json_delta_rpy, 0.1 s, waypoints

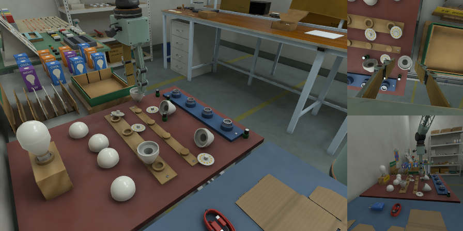R 477 -757 81, 0 0 -100, 0 -100 0, 75. Base. Camera 813 -87 436, -51 -65 -57, -79 61 0

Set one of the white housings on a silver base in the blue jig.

{"arm": {"position": {"x": -0.3, "y": 0.2, "z": 1.2}, "rotation": {"roll": 0.0, "pitch": -0.2, "yaw": 0.0}}, "base": {"forward": 0.0, "left": -0.2, "turn_left": 0.0}}
